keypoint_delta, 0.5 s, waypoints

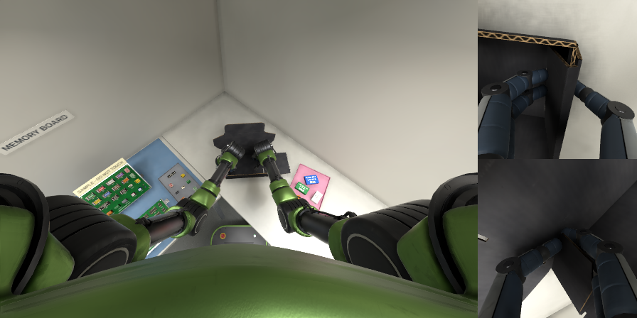R 110 922 469, -28 87 40, -78 -45 44, 0, tips 0 -3 141, 12 13 148, -12 9 147. L -66 905 393, 10 99 7, -99 11 -7, 25, tips 0 23 145, 12 -19 146, -12 -19 146. Base. Head 0 63. Camera 938, 0 89 45, 100 0 0

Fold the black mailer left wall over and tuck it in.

R500509498504503495497499499t500506498i500483494m500488495 L493499501525498500497499498t500487495i500508497m500510496 B500500500 E501500
